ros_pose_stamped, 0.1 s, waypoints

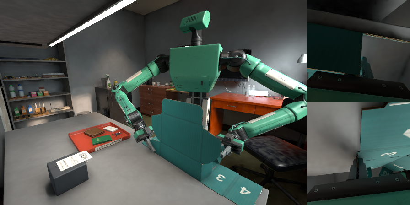R 527 -76 18, 21 72 -66, -97 26 -2, 2. L 492 231 69, 94 -33 -11, 33 94 0, 16. Base. Camera 1099 256 429, -84 -48 -23, -49 87 -2
right_pose: {position: {x: 0.5273, y: -0.0759, z: 0.0183}, orientation: {x: -0.559, y: 0.719, z: 0.243, w: 0.333}}
right_gripper: {position: 0.0025}
left_pose: {position: {x: 0.4918, y: 0.2313, z: 0.0689}, orientation: {x: 0.124, y: 0.735, z: -0.112, w: 0.657}}
left_gripper: {position: 0.0162}
base: {forward: 0.0000, left: 0.0000, turn_left: 0.000}

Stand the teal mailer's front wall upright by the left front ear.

right_pose: {position: {x: 0.5273, y: -0.0769, z: 0.0117}, orientation: {x: -0.560, y: 0.723, z: 0.239, w: 0.326}}
right_gripper: {position: 0.0000}
left_pose: {position: {x: 0.4923, y: 0.2289, z: 0.0680}, orientation: {x: 0.122, y: 0.738, z: -0.112, w: 0.654}}
left_gripper: {position: 0.0000}
base: {forward: 0.0001, left: 0.0001, turn_left: 0.000}
